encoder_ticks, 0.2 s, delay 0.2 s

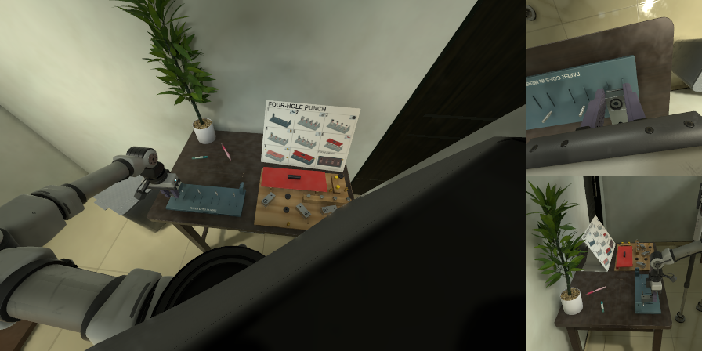R joints -59 99 113 99 84 66 -5, 739 119 79, 1 0 -100, 54 84 0, 27. Torso joints 669. Camera 236 -35 702, 53 -28 -80, -47 -88 0
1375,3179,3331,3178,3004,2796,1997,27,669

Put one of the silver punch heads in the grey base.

1378,3169,3341,3175,3015,2787,1994,19,669
